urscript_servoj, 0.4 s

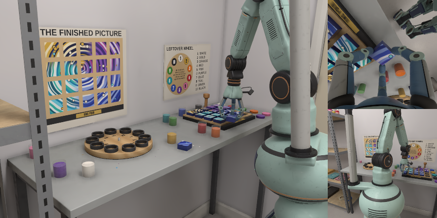R joints 36 12 136 10 26 -146, 250 -190 922, 0 0 -100, -20 98 0, 49, tips 0 -32 146, 28 16 146, -28 16 146. Torso joints 279. Base. Camera -167 1119 1297, 50 -83 -25, -85 -52 2
servoj([0.6211, 0.2063, 2.3808, 0.1747, 0.4560, -2.5499])
rq_move(168)
set_thumb([0.000, -0.032, 0.146])
set_index([0.028, 0.016, 0.146])
set_middle([-0.028, 0.016, 0.146])
set_torso([0.279])
set_base([0.000, 0.000, 0.0000])

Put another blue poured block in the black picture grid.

servoj([0.7841, 0.3628, 2.0973, 0.1727, 0.6011, -2.6295])
rq_move(194)
set_thumb([0.000, -0.028, 0.145])
set_index([0.021, 0.012, 0.144])
set_middle([-0.022, 0.013, 0.144])
set_base([0.000, 0.000, -0.0001])
